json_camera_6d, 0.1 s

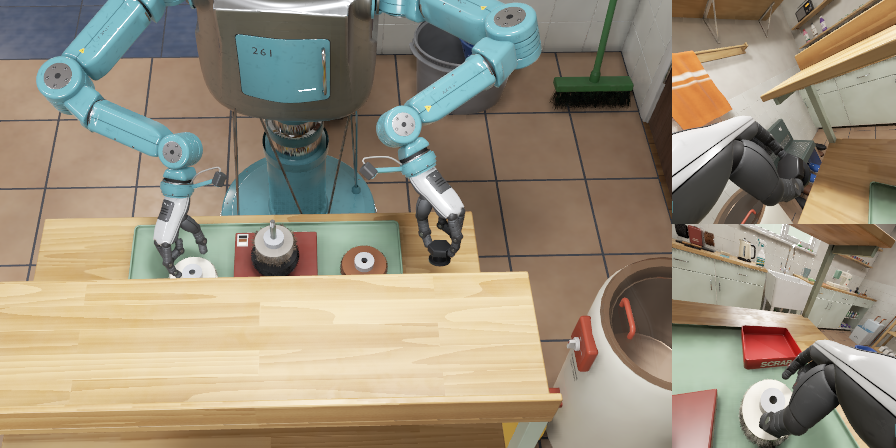R -289 72 1764, 31 73 61, -61 64 -46, 37, tips 15 11 124, 15 82 125, 6 44 74. L 183 38 1575, 3 85 52, -76 -32 57, 19, tips 15 -24 124, 15 -71 125, 6 -45 63. Base. Camera 1572, 1 -57 -82
{"right": {"position": [-0.289, 0.072, 1.764], "rotation": [0.726, 0.232, -0.647, -0.613, 0.644, -0.457], "gripper": 0.037, "thumb": [0.015, 0.011, 0.124], "index": [0.015, 0.082, 0.125], "middle": [0.006, 0.044, 0.074]}, "left": {"position": [0.183, 0.038, 1.575], "rotation": [-0.651, 0.413, -0.637, -0.759, -0.322, 0.567], "gripper": 0.019, "thumb": [0.015, -0.024, 0.124], "index": [0.015, -0.071, 0.125], "middle": [0.006, -0.045, 0.063]}, "base": [0.000, 0.000, 0.000]}

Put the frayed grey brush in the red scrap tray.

{"right": {"position": [-0.262, 0.052, 1.748], "rotation": [0.755, 0.186, -0.629, -0.564, 0.674, -0.478], "gripper": 0.037, "thumb": [0.015, 0.011, 0.124], "index": [0.015, 0.082, 0.125], "middle": [0.007, 0.044, 0.073]}, "left": {"position": [0.183, 0.038, 1.575], "rotation": [-0.651, 0.413, -0.637, -0.759, -0.322, 0.566], "gripper": 0.004, "thumb": [0.018, -0.045, 0.118], "index": [0.018, -0.050, 0.119], "middle": [0.006, -0.045, 0.063]}, "base": [0.000, 0.000, 0.000]}
